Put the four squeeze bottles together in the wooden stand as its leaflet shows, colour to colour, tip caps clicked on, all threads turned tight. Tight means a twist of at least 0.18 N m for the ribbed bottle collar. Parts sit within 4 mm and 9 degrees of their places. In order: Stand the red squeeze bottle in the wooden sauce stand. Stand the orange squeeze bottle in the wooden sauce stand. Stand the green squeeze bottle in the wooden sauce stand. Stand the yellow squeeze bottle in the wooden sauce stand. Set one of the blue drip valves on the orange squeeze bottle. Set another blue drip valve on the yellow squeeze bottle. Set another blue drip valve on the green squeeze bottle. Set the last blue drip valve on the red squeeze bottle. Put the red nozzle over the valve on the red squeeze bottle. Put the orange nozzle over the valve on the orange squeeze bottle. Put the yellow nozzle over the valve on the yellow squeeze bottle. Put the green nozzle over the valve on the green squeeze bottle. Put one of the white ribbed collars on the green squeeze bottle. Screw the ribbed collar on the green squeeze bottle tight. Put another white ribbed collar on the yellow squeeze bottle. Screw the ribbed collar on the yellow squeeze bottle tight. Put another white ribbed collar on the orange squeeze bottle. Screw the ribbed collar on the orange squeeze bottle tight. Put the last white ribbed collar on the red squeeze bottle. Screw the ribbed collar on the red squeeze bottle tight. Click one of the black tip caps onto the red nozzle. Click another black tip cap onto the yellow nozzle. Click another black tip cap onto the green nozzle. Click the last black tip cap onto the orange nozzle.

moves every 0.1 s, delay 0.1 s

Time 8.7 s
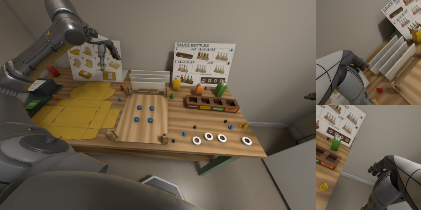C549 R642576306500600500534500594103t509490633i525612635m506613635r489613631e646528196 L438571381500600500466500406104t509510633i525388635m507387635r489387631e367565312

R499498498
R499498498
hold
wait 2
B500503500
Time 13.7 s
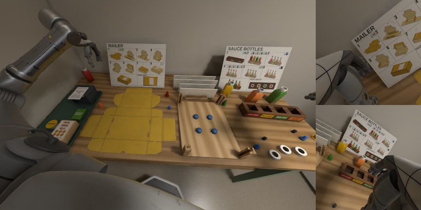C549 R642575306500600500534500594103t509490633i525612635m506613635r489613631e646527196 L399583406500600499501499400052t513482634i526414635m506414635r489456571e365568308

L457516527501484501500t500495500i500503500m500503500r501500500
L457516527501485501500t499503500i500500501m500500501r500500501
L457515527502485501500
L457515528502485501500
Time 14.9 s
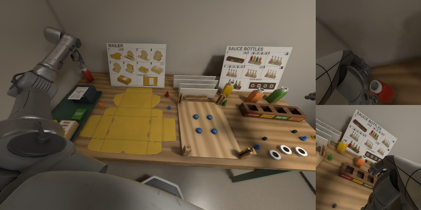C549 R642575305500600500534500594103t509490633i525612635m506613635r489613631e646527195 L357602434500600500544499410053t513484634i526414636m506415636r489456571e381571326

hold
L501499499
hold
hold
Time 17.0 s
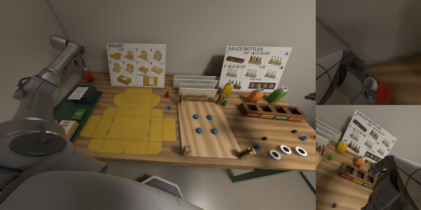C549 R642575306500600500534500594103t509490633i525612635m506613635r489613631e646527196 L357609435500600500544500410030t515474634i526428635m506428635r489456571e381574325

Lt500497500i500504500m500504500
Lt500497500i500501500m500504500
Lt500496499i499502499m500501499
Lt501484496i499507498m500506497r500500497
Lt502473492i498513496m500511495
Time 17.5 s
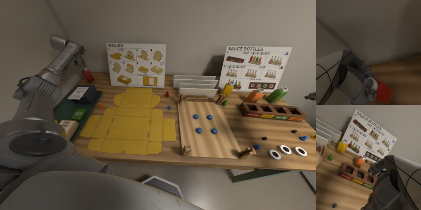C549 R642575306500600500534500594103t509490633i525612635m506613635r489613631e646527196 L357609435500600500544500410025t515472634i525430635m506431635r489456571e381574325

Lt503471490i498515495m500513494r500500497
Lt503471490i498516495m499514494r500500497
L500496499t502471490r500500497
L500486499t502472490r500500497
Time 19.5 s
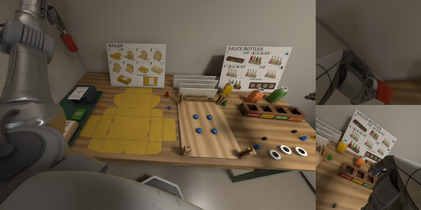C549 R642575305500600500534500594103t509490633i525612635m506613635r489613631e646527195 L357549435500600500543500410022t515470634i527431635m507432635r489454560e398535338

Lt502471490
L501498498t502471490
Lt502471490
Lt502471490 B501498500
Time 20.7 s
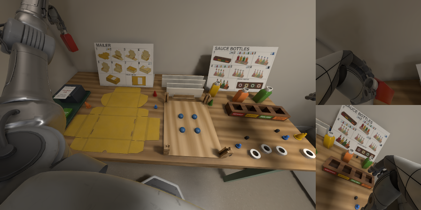C549 R642575305500600500534500594103t509490633i525612635m506613635r489613631e647527195 L358549435500600500543500410022t515470634i527431635m507432635r489454560e398535338

Lt502471490 B519433500
Lt502471490 B520432500
Lt503471490 B520431500
Lt503471490 B520432500
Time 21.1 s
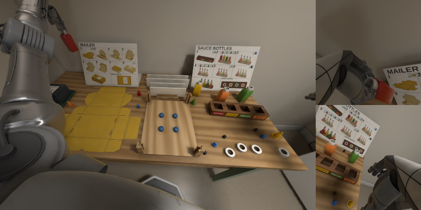C549 R642575305500600500534500594103t509490633i525612635m506613635r489613631e646527195 L357548435500600500543500410022t515470634i527431635m507432635r489454560e398535338

Lt503471490 B519434500
Lt503471490 B517440500
Lt503471490 B516445499
Lt503471490 B514452499
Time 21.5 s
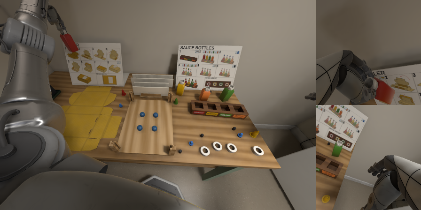C549 R641576305500600500534500594103t509490633i525612635m506613635r489613631e645527195 L357548435499600500544500410022t515470634i527431635m507432635r489454560e397535338

Lt503471490 B512459500
Lt503471490 B509468500
L497500498500500499500t503471490 B507477500
Lt503471490m499515493 B504487500
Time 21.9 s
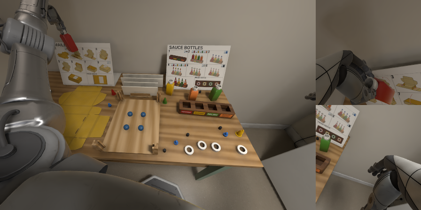C549 R641576305500600500534500594103t509490633i525612635m506613635r489613631e644527195 L357548435500600500544500410022t515470634i527431635m507431635r489454560e396534338

Lt503471490
Lt503471490
Lt503471490
L501499497t503471490
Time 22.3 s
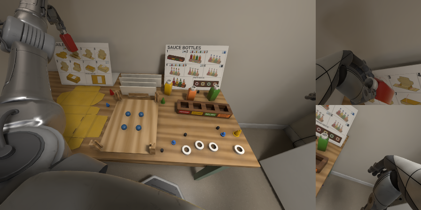C549 R642575305500600500534500594103t509490633i525612635m506613635r489613631e646527195 L357549435500600500544500410022t515470634i527431635m507432635r489454560e399534338

Lt503471490
L503498497t503471490
Lt503471490
Lt503471490
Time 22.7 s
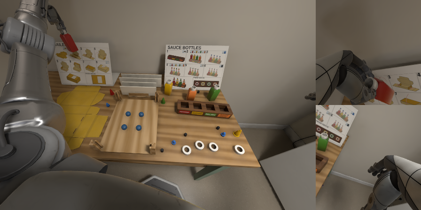C549 R642575305500600500534500594103t509490633i525612635m506613635r489613631e646527195 L357548435500600500544500410022t515470634i527431635m507432635r489454560e398534338

Lt503471490
Lt503471490
L502498497t503471490
L510495494t503471490
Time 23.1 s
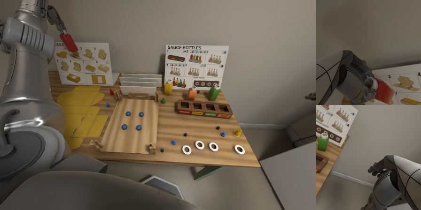C549 R642575305500600500534500594103t509490633i525612635m506613635r489613631e646527195 L357548435500600500544500410022t515470634i527431635m507432635r489454560e398535338

L519492490500501500500t503471490
L532496484500503500500t503471490
L542502480500505499500t503471490
L549508476500506499500t503471490
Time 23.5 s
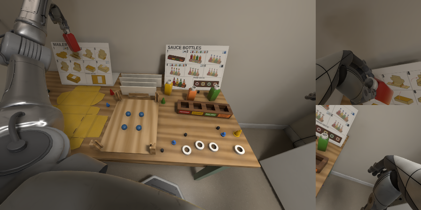C549 R642575305500600500534500594103t509490633i525612635m506613635r489613631e646527195 L372548429499600501539501408022t515470634i527431635m507432635r489454560e388546333

L552509475499507499500t503471490
L553509475499508499500t503471490
L554508476499509499500t503471490e494518495
L553509476499509499500t503471490e497516497
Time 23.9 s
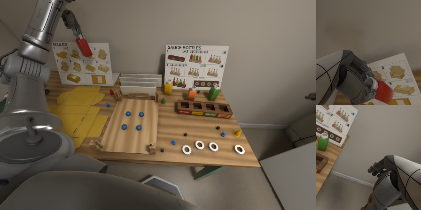C549 R642575305500600500534500594103t509490633i525612635m506613635r489613631e646527195 L391552420499600502530502405022t515470634i527431635m507432635r489454560e382558329

L552508476498509499500t504471490e496509495
L552508476498510498500t504471490e492500492
L552509476499510498500t504471490e492496493
L553509476499511499500t504471490e495497495
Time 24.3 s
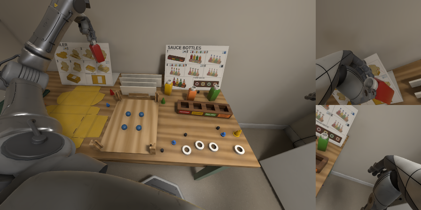C549 R642575305500600500534500594103t509490633i525612635m506613635r489613631e646527195 L413557411499600501517501402022t515470634i527431635m507432635r489454560e379560325

L553509477499511499500t504471490e498495498
L553508477499511499500t504471490
L553508476499511499500t504471490e507500507
L553509476499511499500t504471490e507497507
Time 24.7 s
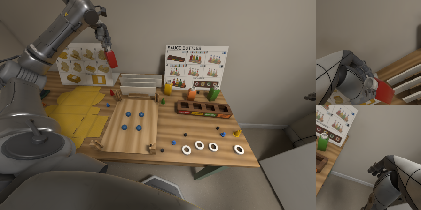C549 R642576306500600500534500594103t509490633i525612635m506613635r489613631e646527196 L434561402499600501502501400022t515470634i527431635m507432635r489454560e379559326

L552508477499511499500t504471490e512500511
L553508476500512499500t504471490e516506514
L553509476500512499500t504471490
L552509477499511499500t504471490
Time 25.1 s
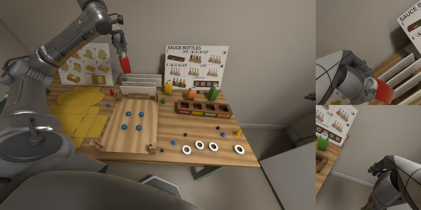C549 R642575306500600500534500594103t509490633i525612635m506613635r489613631e646527196 L456565392499600501486501401022t515470634i527431635m507432635r489454560e384560331

L553508477499511499500t504471490e522500517
L553509477500511499500t504471490e522497516
L551509476500511499500t504471490e526502517
L551509476500511499500t504471490
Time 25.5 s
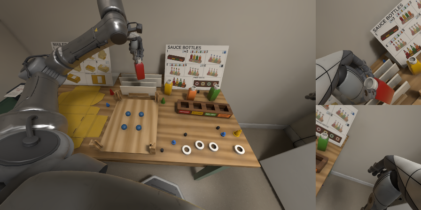C549 R642575306500600500534500594103t509490633i525612635m506613635r489613631e646527196 L478570383499600501471500404022t515470634i527431635m507432635r489454560e394561338

L552509477499511499500t504471490
L552509478499510499500t504471490
L551509477500510499500t504471490
L551509476500510499500t504471490
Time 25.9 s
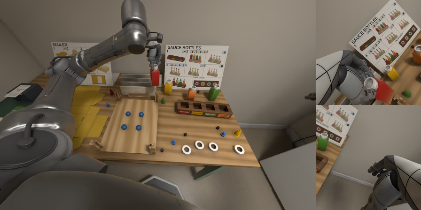C549 R641576305500600500534500594103t509490633i525612635m506613635r489613631e646527195 L502575372499600500455500410022t515470634i527431635m507432635r489454560e409565345

L551508476500509499500t504471490
L551509477500509499500t504471490
L550511478500509500500t504471490
L549514478500508500500t504471490
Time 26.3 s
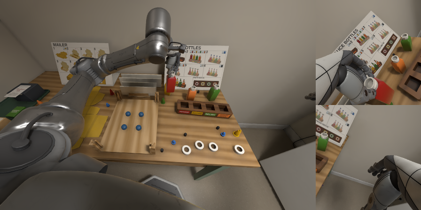C549 R641575305500600500534500594103t509490633i525612635m506613635r489613631e646527196 L521579364499600500446500416022t515470634i527431635m507432635r489454560e428568350

L547517478500507499500t504471490
L539523481500506499500t504471490
L528528486500505499500t504471490
L515527492500504499500t504471490
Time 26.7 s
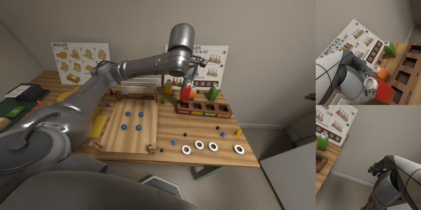C549 R641576305500600500534500594103t509490633i525612635m506613635r489613631e645527196 L538588357499600500438499421022t515470634i527431635m507432635r489454560e442573351

L505522496t504471490
L500512499t504471490
Lt504471490
Lt504471490
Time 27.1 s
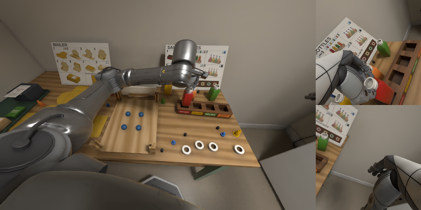C549 R641575305500600500534500594103t509490633i525612635m506613635r489613631e645527195 L540595356500600500437500422022t515470634i527431635m507432635r489454560e442578350

Lt504471490
Lt504471490i496516495
Lt505471490
L497499500
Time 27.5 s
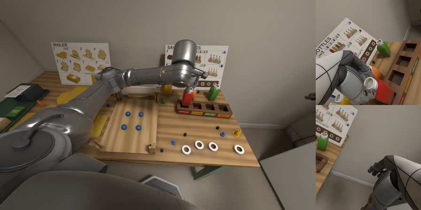C549 R641576305500600500534500594103t509490633i525612635m506613635r489613631e645527196 L540595356500600500437500422023t515470634i526431636m507432635r489454560e442578350

L496499500
hold
Lt504471489
Lt504471489
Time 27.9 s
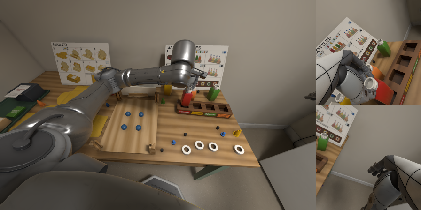C549 R641575305500600500534500594103t509490633i525612635m506613635r489613631e645527196 L540595356500600500437500422023t515470634i525431636m507432635r489454560e442578350

Lt504471489
L498500499500501499500t504471489
L498504499500504498500t504471490
L497509499500505498500t504471490
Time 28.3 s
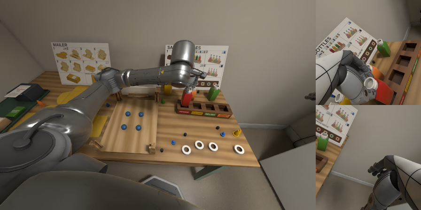C549 R641576305500600500534500594103t509490633i525612635m506613635r489613631e645527196 L540596356501600500435501424023t515470634i525431636m507432635r489454560e440579349

L497513499500504498500t504471490
L498514499t504471489
L499515499t504471489
L499515499t504471489i498516494
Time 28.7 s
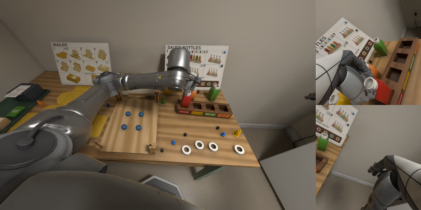C549 R641575305500600500534500594103t509490633i525612635m506613635r489613631e645527196 L539602356502600500433502426023t515470634i525431636m507432635r489454560e438583348

L499515499t504471490
L498512499t504471490e498505498
Lt504471490
Lt504471490
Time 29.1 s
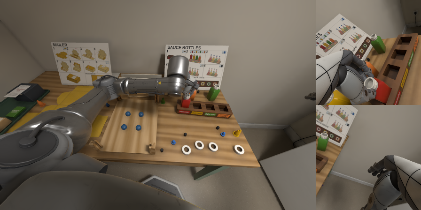C549 R641575305500600500534500594103t509490633i525612635m506613635r489613631e645527196 L539607356503600500433502426022t515470634i526432635m507432635r489454560e437586347

Lt504471490m499514494
Lt504471490
Lt504471490
L499500499t503475492i497513496m500512495
Lt501489497i499506498m500505498
L499499500t500501500i501500500m500499500
Li500499500
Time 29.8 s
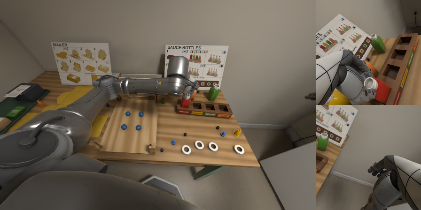C549 R641575306500600500534500594103t509490633i525612635m506613635r489613631e645527196 L540607356503600500433502426024t515471634i526431635m506431635r489454560e437586347

hold
L498499499t500500499i499499500m500499500
Lt500501500i500498500m500498500
Lt499505500i500493500m500493500r500501502
Lt499507500i500490499m500490500r500501506
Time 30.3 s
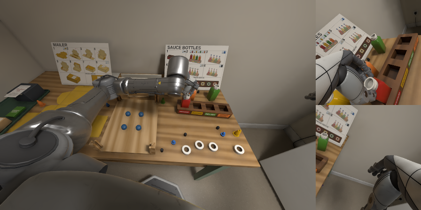C549 R641575306500600500534500594103t509490633i525612635m506613635r489613631e645527196 L539607356503600500433502426034t514476634i526425636m506426635r489454561e437586347

Lt499509500i500489500m500489500r500501506
Lt499508500i500491500m500491500r500501506
Lt499505500r500501505
Lt500502500r500501504
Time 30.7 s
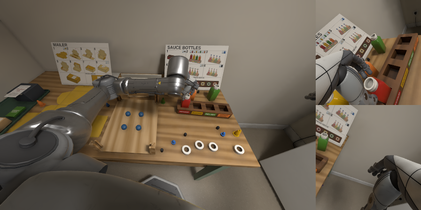C549 R641575306500600500534500594103t509490633i525612635m506613635r489613631e645527196 L539607356503600500433502426053t513484634i526415635m506415635r489456568e437586347

L499496500r500501503
L500488501500501500500
L502481504500503500500
L505481508500507500500
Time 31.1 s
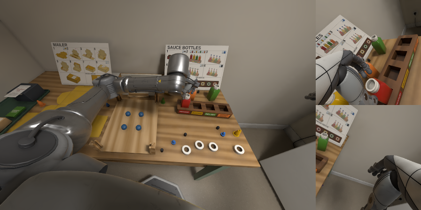C549 R641575306500600500534500594103t509490633i525612635m506613635r489613631e645527196 L540603357502600500431501427054t513484634i526414635m506415635r489457571e437583348

L507487511500512500500
L508492514501516500500
L508495515501517500500
L508497514500517500500
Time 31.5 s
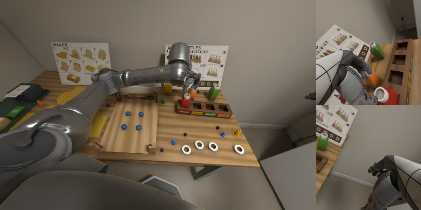C549 R641575306500600500534500594103t509490633i525612635m506613635r489613631e645527196 L544599362501600500418501443054t513484634i526414635m506415635r489457571e438578349

L508498514500517500500
L508499514500518500500
L509499514501518500500
L509499514501517499500
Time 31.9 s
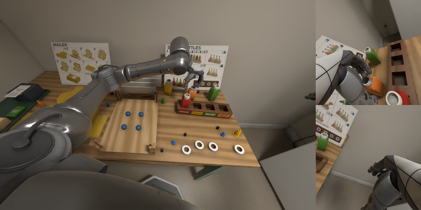C549 R641575305500600500534500594103t509490633i525612635m506613635r489613631e645527196 L548599368500600500406500466054t513484634i526414635m506415635r489457571e440575350

L509500514500516499500
L508501514500514500500
L508502513501512500500
L506505511501507500500
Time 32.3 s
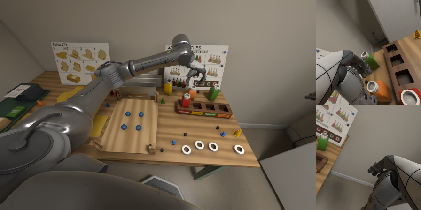C549 R641575305500600500534500594103t509490633i525612635m506613635r489613631e645527195 L552600374500600500401500487054t513484634i526414635m506415635r489457571e445572351

L504506507500503500500
L501504503
hold
hold
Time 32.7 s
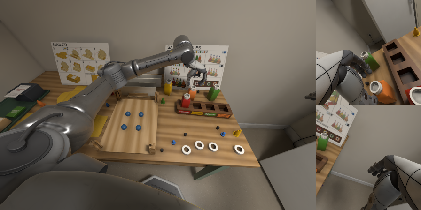C549 R641575305500600500534500594103t509490633i525612635m506613635r489613631e645527195 L553602376500600500401500489054t513484634i526414635m506415635r489457571e447573351

L499507500t500499500i500501500m500501500
L499515500t501496500i500504500m500504500
L499517499t501495500i500505500m500505500
L498513499i500505500m500505500
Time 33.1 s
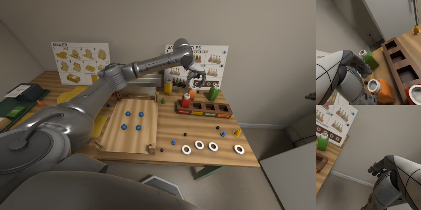C549 R641575305500600500534500594103t509490633i525612635m506613635r489613631e645527195 L554607376500600500401500489047t513481634i526417635m506418635r489457571e447575350

L498507499t501496500i500505500m500505500
Li500505500m500505500
L499499499t500497500i500505500m500505500
Lt500497500i500505500m500505500
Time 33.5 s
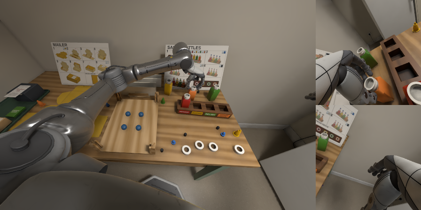C549 R641575305500600500534500594103t509490633i525612635m506613635r489613631e645527195 L554609376500600500401500489036t514477634i526424635m506425635r489457571e446577350

Lt500497500i500505500m500505500
Lt501497500i500505500m500505500
Lt501497500i500505500m500505500
Lt501497500i500505500m500505500
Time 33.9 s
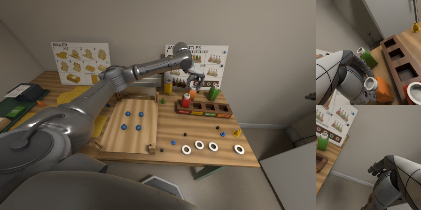C549 R641575305500600500534500594103t509490633i525612635m506613635r489613631e645527195 L554609376500600500401500489028t515474634i526430636m506431635r489457571e446577350

Lt501497501i499501500m500505500
Lt500499500i499501500m500501500
Lt501488497i499506498m500505497r500500499
Lt502476493i498513496m500510495r500500497
Lt503469489i498516494m500514493
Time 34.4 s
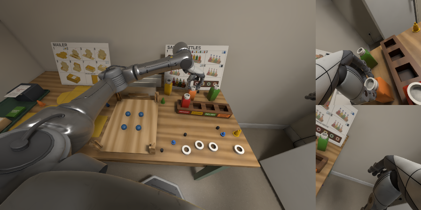C549 R641575305500600500534500594103t509490633i525612635m506613635r489613631e645527195 L554609376500600500401500489023t515471634i526431635m507433635r489457569e446577350

Lt503471490r500500497
L499496499t503470490i497517495m499515494r500500497
L499484499t503470490r500500497
L500469498t503470489r500500497
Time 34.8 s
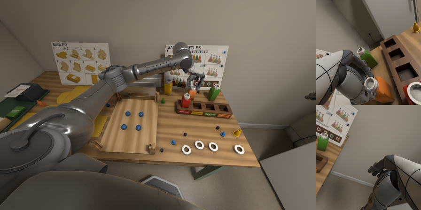C549 R641575305500600500534500594103t509490633i525612635m506613635r489613631e645527195 L554607376500600500401500489022t515471634i526432636m506434635r489457566e446576350

L506455494t503470489i497517494r500499497
L514449489t503470489r500499497e519468505
L525452482500499500500t503470489r500499497
L533460476t502470489r500499498
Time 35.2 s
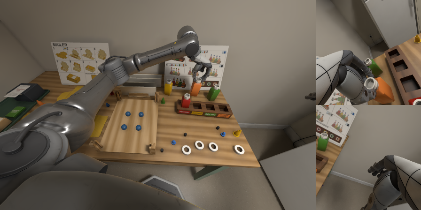C549 R641576305500600500534500594103t509490633i525612635m506613635r489613631e645527195 L561586371500600500401500488022t515471634i526432636m506434635r489455562e453564352

L540471472500499500500t502470489
L544480470500499499500t502470489r500498499
L546488468t502470489
L546494467501499499500t502470489
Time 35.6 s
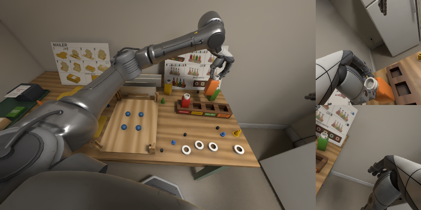C549 R641576305500600500534500594103t509490633i525612635m506613635r489613631e645527195 L578580360500600499401500488022t515471634i526432636m506434635r489453560e470558349

L542503470501498500500t502470489
L537513473t502470489
L526523480t502470489
L516530487t502470489
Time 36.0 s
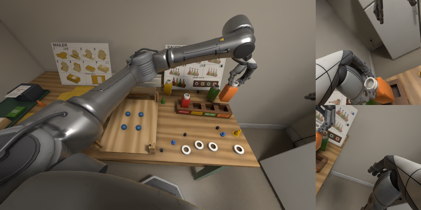C549 R641576306500600500534500594103t509490633i525612635m506613635r489613631e645527196 L593585350499600500401499486022t515471634i526432636m506434635r489453560e484559345

L506529495t502471489
L501522498t502471489
L498512499t502471490
Lt501471490
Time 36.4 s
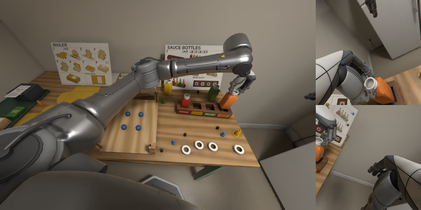C549 R641576305500600500534500594103t509490633i525612635m506613635r489613631e645527195 L596594348500600500401500486022t515471634i526432636m506434635r489453560e485565343

Lt501471490
Lt501470489
L498499500500500499500t501470489
L498502500499501498500t501470489
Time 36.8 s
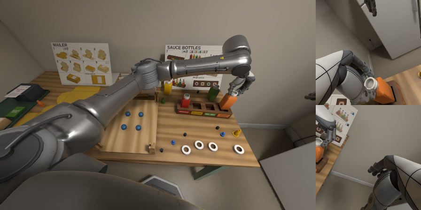C549 R641576305500600500534500594103t509490633i525612635m506613635r489613631e645527196 L596595348500600500401500486022t515471634i526432636m506434635r489453560e484566343

L498507500499502497500t501471490e496505501
L498511500499502498500t501471490e498507500
L499513500t501471490e500509498
L499515499t501470490e501511497
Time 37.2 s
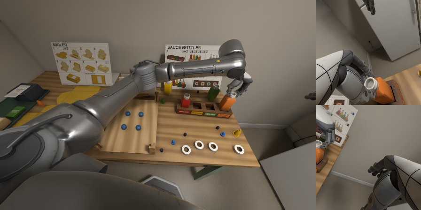C549 R641575305500600500534500594103t509490633i525612635m506613635r489613631e645527196 L596599349502600499401502488022t515471634i526432636m506434635r489453560e483569344

L499516498t501470490e501511497
L498515499t501470490e500509498
L498512499t501470489
L498506500t501470489
